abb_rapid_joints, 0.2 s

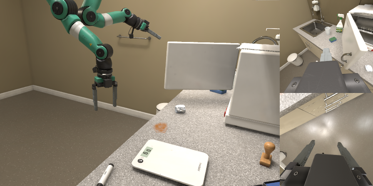R joints -40 31 24 0 -55 40, 274 32 982, 0 0 -100, 0 -100 0, 80. L joints 99 -35 137 31 -48 -36, 50 491 1261, 26 83 -49, 95 -30 0, 0. Torso joints 634. Base. Camera 1074 -314 1348, -79 52 -33, 54 84 3
T_ROB_R: MoveAbsJ [-40.2,30.9,24.1,0.1,-55.0,40.1], vmax, fine, tool0;
T_ROB_R: g_MoveTo 80.0;
T_ROB_L: MoveAbsJ [98.9,-35.4,137.2,31.2,-48.0,-35.5], vmax, fine, tool0;
T_ROB_L: g_MoveTo 0.0;
Set_torso [634.2];
Set_base [0.0,0.0,0.0];

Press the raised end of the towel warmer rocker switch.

T_ROB_R: MoveAbsJ [-40.2,30.4,25.2,0.0,-55.6,40.2], vmax, fine, tool0;
T_ROB_L: MoveAbsJ [99.6,-35.4,137.2,32.0,-48.4,-36.5], vmax, fine, tool0;
T_ROB_L: g_MoveTo 0.3;
Set_base [21.6,16.3,-2.3];
